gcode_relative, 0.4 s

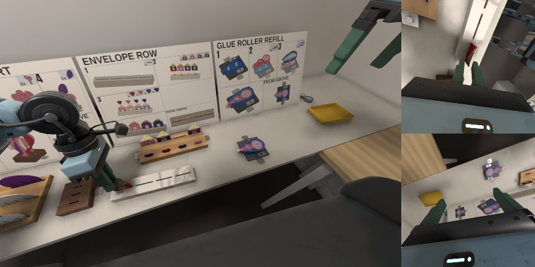R 418 -401 1102, 0 0 -100, 0 100 0, 110. L 389 190 862, -33 -6 -94, -93 -14 34, 17. Base. Camera 213 -17 1225, 62 -14 -77, -23 -97 0

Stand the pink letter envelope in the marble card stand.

T2 G91 G1 X48.4 Y-14.0 Z31.6 A0.4 B-0.2 C0.6 S17.4
